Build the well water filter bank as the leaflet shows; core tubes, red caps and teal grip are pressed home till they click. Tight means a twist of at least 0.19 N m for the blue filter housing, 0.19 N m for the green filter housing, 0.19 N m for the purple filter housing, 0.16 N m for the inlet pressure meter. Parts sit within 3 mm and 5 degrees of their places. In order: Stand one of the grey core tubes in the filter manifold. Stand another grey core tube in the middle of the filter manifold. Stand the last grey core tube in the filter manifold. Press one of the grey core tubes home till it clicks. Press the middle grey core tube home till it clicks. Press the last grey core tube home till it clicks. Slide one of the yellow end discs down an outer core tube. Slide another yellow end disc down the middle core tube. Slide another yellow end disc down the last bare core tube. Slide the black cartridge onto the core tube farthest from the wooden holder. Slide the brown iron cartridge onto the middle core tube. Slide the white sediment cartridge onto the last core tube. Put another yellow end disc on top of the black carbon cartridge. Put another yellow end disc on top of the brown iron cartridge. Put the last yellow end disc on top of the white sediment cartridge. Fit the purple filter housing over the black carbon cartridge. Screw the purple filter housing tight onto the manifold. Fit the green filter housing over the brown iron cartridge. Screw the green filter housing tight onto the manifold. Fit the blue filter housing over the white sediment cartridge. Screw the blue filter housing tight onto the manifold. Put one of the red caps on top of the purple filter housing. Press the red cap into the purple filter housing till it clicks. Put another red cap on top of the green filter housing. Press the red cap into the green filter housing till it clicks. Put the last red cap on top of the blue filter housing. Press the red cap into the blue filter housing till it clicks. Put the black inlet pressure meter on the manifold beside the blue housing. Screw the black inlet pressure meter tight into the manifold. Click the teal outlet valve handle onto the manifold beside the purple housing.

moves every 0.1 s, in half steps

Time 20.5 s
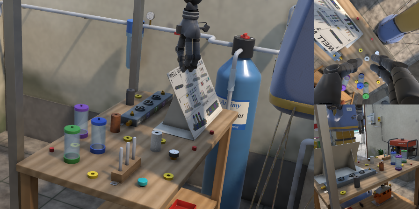C520 R532615668500600500539500408021t500478676i515521678m485521678e579491756

R454532434501482499500e419496447
R444538421500476500500e412520445
R443542419500470500500e412530442
R443542419500468503500e415532436
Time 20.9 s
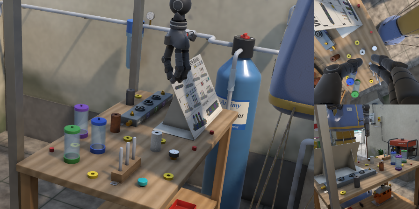C520 R521623653501600500554500416021t500478676i515521678m485521678e559493742

R443544417500466503500e418532434
R443542417500464503500e423534430
R443542417499464501500e428534427
R442544418499466501500e435550435
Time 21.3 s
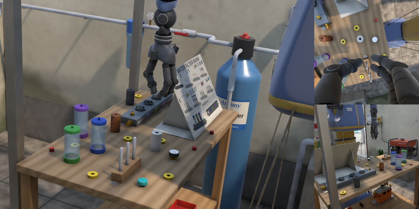C520 R508633636501600500574500433021t500477676i515521678m485521678e541499726

R443548419500466503500e438562435
R446554422500468503500e444556435
R450562427500472503500
R459568440500476503500
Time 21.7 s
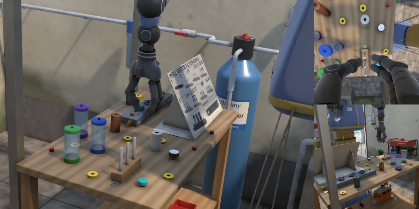C520 R495645621500600501587500452021t500477676i515521678m485521678e527510710

R475566461500482503500
R488556481500490503500
R497540494499496501500
R499522499
